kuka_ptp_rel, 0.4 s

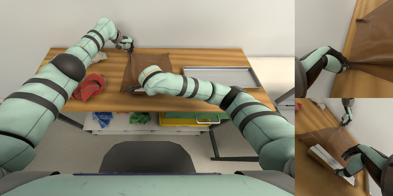R joints 57 25 -59 117 68 -132 127, 436 -7 900, 2 0 -100, 100 -1 2, 41, tips 13 12 104, 18 66 105, 3 67 105. L joints 78 18 -40 22 95 -61 -25, 703 106 871, 2 -2 -100, -70 72 -3, 0, tips 12 -36 103, 18 -47 105, 3 -46 104. Torso joints 248. Base. Head 0 55. Camera 126 0 1355, 47 0 -88, 0 -100 0

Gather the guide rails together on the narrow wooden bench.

R: PTP_REL {A1 0.25, A2 -0.07, A3 0.37, A4 0.19, A5 0.84, A6 -0.79, A7 0.40}
R: GRIP(41.7)
